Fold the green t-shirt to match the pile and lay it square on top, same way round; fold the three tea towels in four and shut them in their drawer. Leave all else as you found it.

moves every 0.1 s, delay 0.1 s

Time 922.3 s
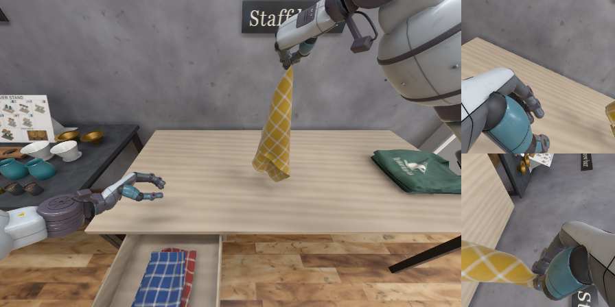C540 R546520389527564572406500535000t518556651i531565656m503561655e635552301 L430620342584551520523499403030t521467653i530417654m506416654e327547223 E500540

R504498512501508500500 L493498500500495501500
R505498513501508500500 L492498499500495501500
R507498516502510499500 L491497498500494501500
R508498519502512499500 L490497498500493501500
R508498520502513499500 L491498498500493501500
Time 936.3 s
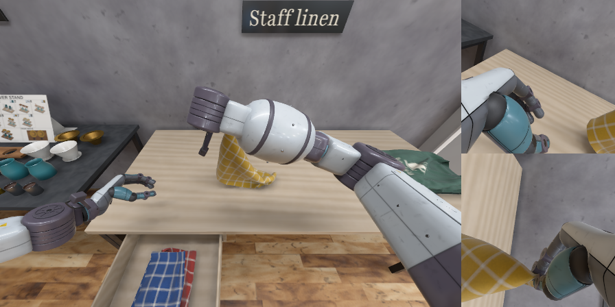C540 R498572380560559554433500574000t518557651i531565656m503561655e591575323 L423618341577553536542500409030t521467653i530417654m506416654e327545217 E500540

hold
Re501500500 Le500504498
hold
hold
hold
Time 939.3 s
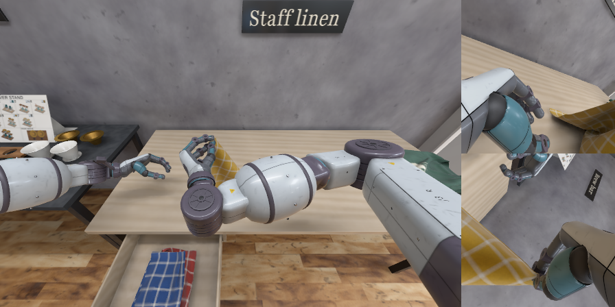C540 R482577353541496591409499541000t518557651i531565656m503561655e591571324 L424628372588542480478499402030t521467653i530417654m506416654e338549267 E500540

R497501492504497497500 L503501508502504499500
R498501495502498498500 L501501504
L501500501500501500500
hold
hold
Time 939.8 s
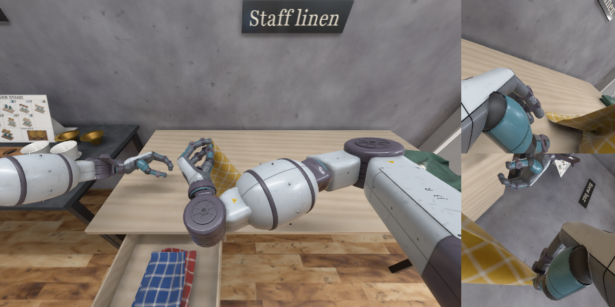C540 R481577351537491592407500538000t518557651i531565656m503561654e592570325 L425628375588542477474500403030t521467653i530417654m506416654e340550271 E500540

hold
hold
hold
hold
hold
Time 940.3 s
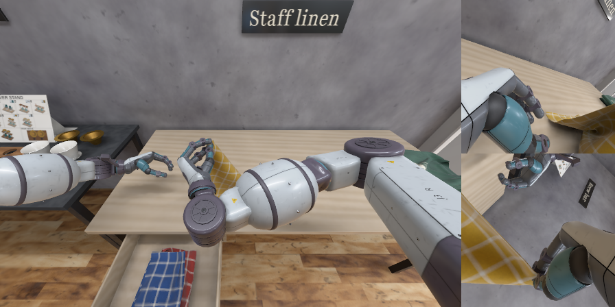C540 R481577351537491592407500538000t518557651i531565656m503561654e592570325 L425628375588542477474500403030t521467653i530417654m506416654e340550271 E500540

hold
hold
hold
hold
hold
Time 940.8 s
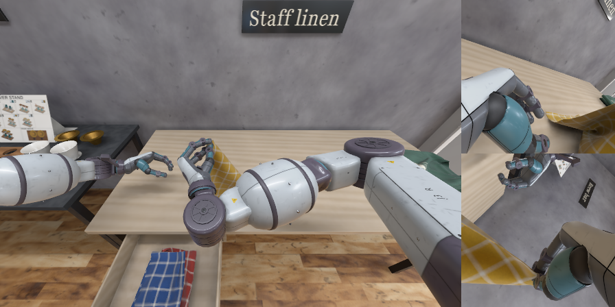C540 R481577351537491592407500538000t518557651i531565656m503561654e592570325 L425628375588542477474500403030t521467653i530417654m506416654e340550270 E500540

hold
hold
hold
hold
hold
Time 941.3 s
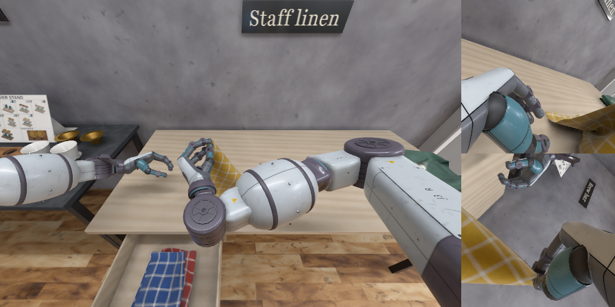C540 R481577351537491592407500538000t518557651i531565656m503561654e592570325 L425628375588542477474500403030t521467653i530417654m506416654e340550270 E500540

hold
hold
hold
hold
hold
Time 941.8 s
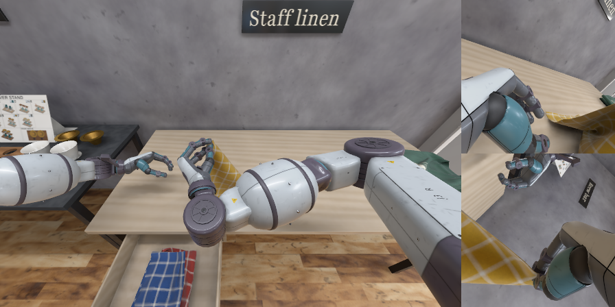C540 R481577351537491592407500538000t518557651i531565656m503561654e592570325 L425628375588542477474500403030t521467653i530417654m506416654e340550270 E500540

hold
hold
hold
hold
hold
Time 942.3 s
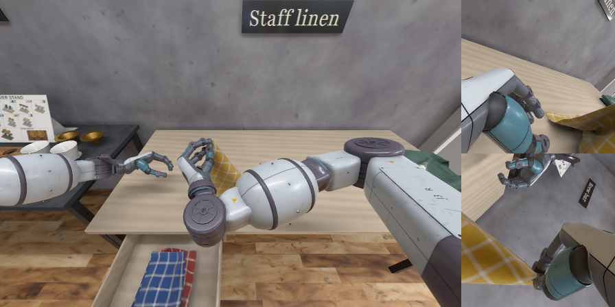C540 R481577351537491592407500538000t518557651i531565656m503561654e592570325 L425628375588542477474500403030t521467653i530417654m506416654e340550270 E500540

hold
hold
hold
hold
hold
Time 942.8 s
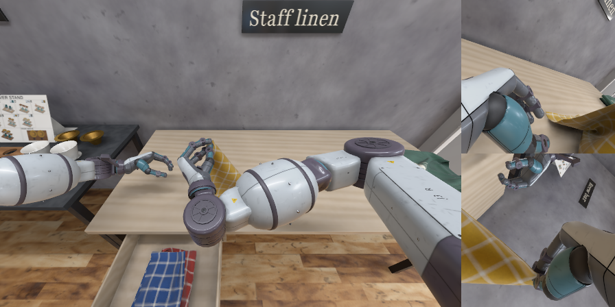C540 R481577351537491592407500538000t518557651i531565656m503561654e592570325 L425628375588542477474500403030t521467653i530417654m506416654e340550270 E500540

hold
hold
hold
hold
hold
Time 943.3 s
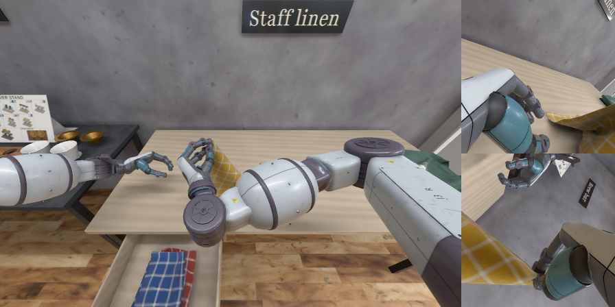C540 R481577351537491592407500538000t518557651i531565656m503561654e592570325 L425628375588542477474500403030t521467653i530417654m506416654e340550270 E500540

hold
hold
hold
hold
hold
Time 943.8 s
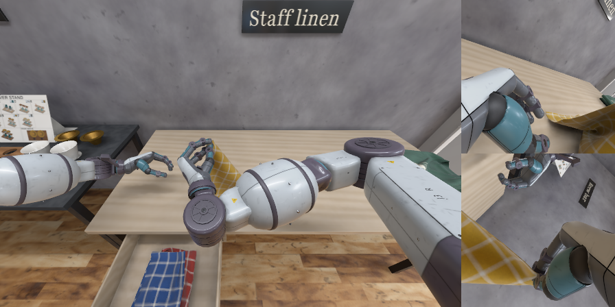C540 R481577351537491592407500538000t518557651i531565656m503561654e592570325 L425628375588542477474500403030t521467653i530417654m506416654e340550270 E500540

hold
R498499502500501500500 L498501499500499500500
R496499505500503500500 L496502497500498499500
R493500508500505501500 L493502495500497498500
R491500510499507501500 L491503494500497498500
R490499511499507501500 L490503494499496498500
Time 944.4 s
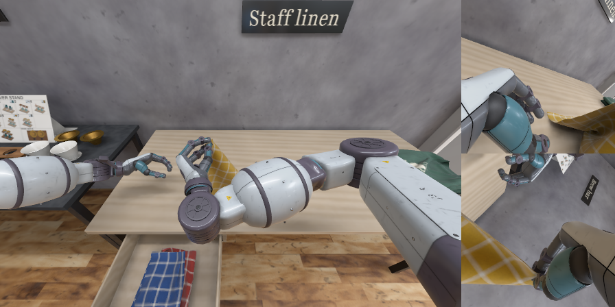C540 R479577353543492590410500543000t518557651i531565656m503561654e586572326 L423629373589541480478501403030t521467653i530417654m506416654e339551267 E500540

R490499512499508501500 L490503493499496498500
R490500512498508500500e476502506 L491503493500496498500
R491500513498508500500e477501505 L491503493500495498500
R492499513499508501500e479502504 L491503492499495498500
R492500513499508501500e479503503 L492503491499496498500
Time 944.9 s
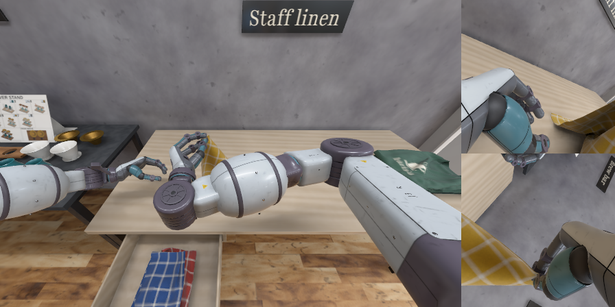C540 R475576360555496583417500555000t518557651i531565656m503561655e574573329 L418630370592537487486500401030t521467653i530417654m506416654e336553260 E500540

R492500513499508501500e481502503 L492503491500496498500
R493499514499508501500 L492502492500495498500
R492500514498508501500 L492503491499494498500
R493500514498508501500 L492503490500494497500
R494499514499507501500 L493503490500493497500
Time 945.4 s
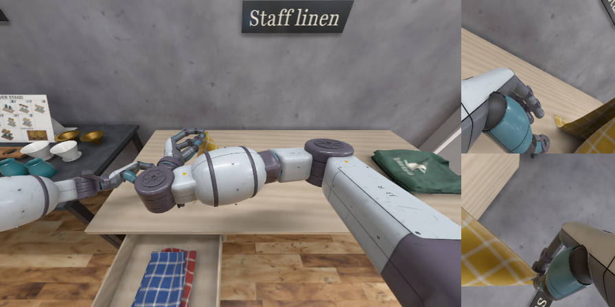C540 R471576367568499574426500568000t518557651i531565656m503561655e563575330 L414632365594534495495500400030t521467653i530417654m506416654e333554252 E500540

R495499514499507501500 L493502490500493498500
R495499515499508502500 L494503490500494498500
R495500515499508502500 L494503490500494498500
R496501515499508501500e484506499 L494503490500493497500
R496500516499507501500e484513496 L493502490500493498500
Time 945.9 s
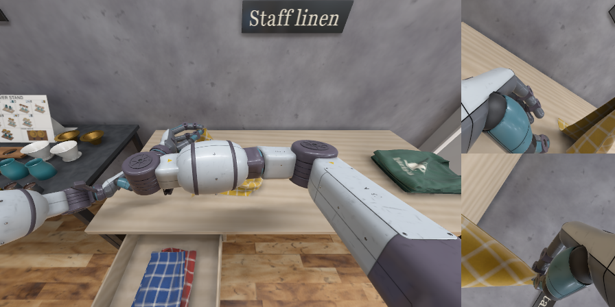C540 R469576375578503563437499578000t518557651i531565656m503561655e554577330 L410633361595530507507500400030t521467653i530417654m506416654e331555243 E500540

R496500514499506501500e485517494 L494503490500494498500
R498499512500506501500e487515494 L496501492501495498500
R499500509500505501500e490511496 L497502493500496499500
R499500507500503500500e493506498 L498501495500497499500
hold
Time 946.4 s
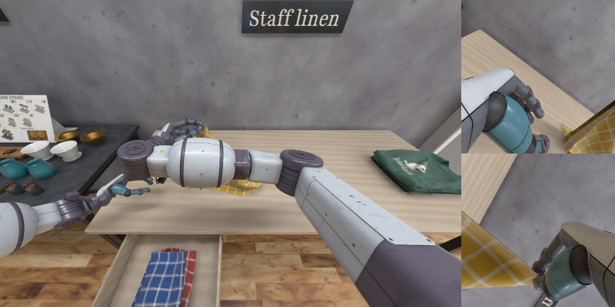C540 R468576381584506553447499585000t518557651i531565656m503561655e547584327 L408634357595527516517500401030t521467653i530417654m506416654e329554238 E500540

R500500501
hold
hold
hold
hold
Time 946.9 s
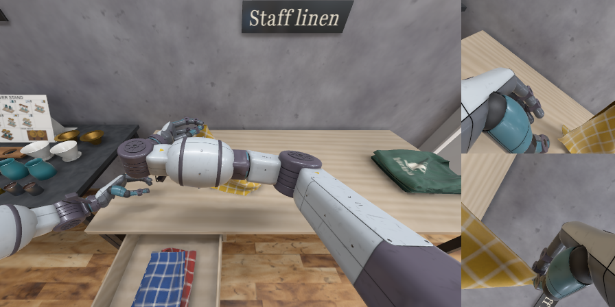C540 R468576381584505553447500585000t518557651i531565656m503561655e547584327 L408634356595526517518500402030t521467653i530417654m506416654e329554238 E500540

hold
hold
hold
hold
hold
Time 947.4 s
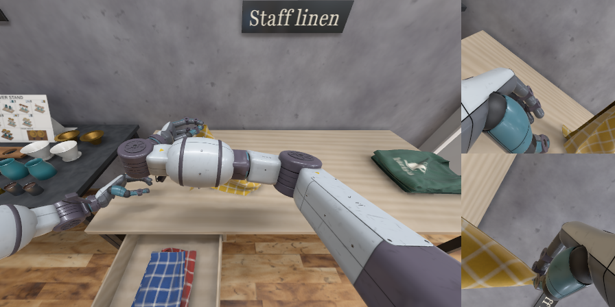C540 R468576381584505553447500585000t518557651i531565656m503561655e547584327 L408634356595526517518500402030t521467653i530417654m506416654e329554238 E500540

hold
hold
hold
hold
hold
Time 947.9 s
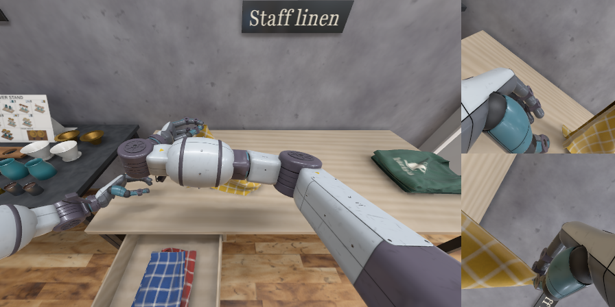C540 R468576381584505553447500585000t518557651i531565656m503561655e547584327 L408634356595526517518500402030t521467653i530417654m506416654e329554238 E500540

hold
hold
hold
hold
hold
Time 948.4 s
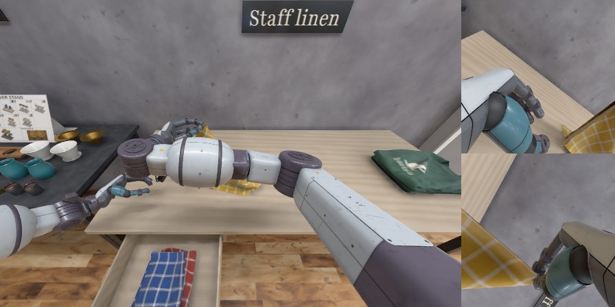C540 R468576381584505553447500585000t518557651i531565656m503561655e547584327 L408634356595526517518500402030t521467653i530417654m506416654e329554238 E500540

hold
hold
hold
hold
L501501500
L505501498500499500500t500501500i500499500m500499500
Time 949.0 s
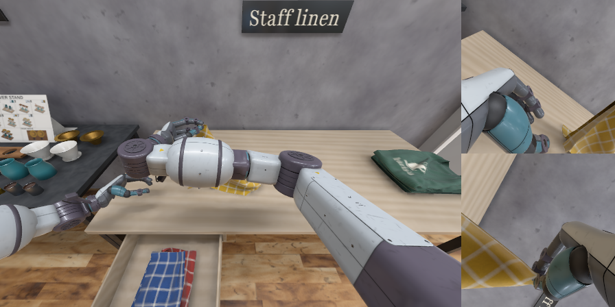C540 R468576381584505553447500585000t518557651i531565656m503561655e547584327 L408634356595526517518500402030t521467653i530417654m506416654e329554238 E500540

L511501496500497500500
L517502494500496501500
L521503494500495501500
L524503494499494501500
L526504495499493502500
